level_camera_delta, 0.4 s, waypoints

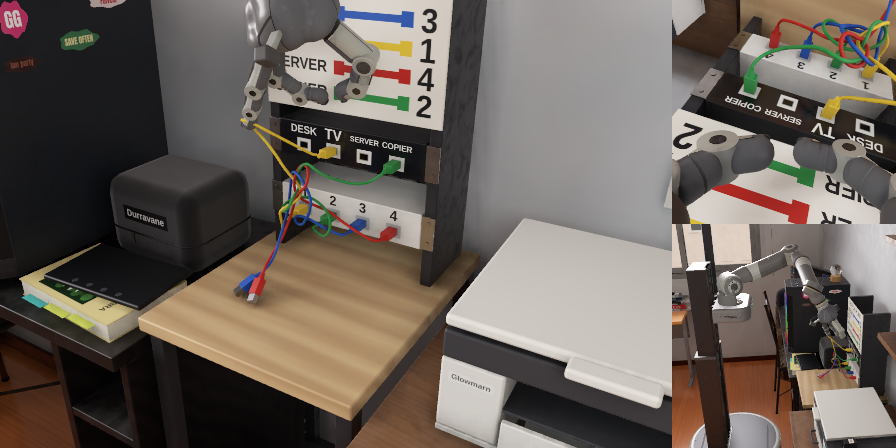R -2 211 811, 38 86 34, -89 24 40, 12, tips 0 -19 158, 30 118 163, 0 17 160, -30 124 157. Camera 495, 0 44 90, 100 0 0

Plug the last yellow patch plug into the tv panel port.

R491488507499497486488t500507500i500508493m500491500r500500500
